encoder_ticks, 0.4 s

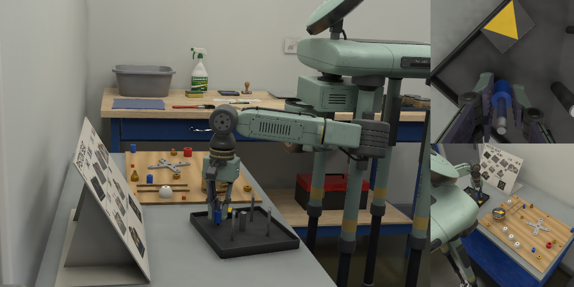R joints -102 102 80 118 -105 -93 103, 540 276 900, 0 0 -100, -86 51 0, 18. Torso joints 619. Base. Camera 795 1526 1415, -18 -95 -25, -98 17 5
887,3206,2959,3389,851,990,3221,18,619,0,0,2048

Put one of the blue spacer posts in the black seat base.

887,3198,2969,3394,863,996,3219,33,619,0,0,2048
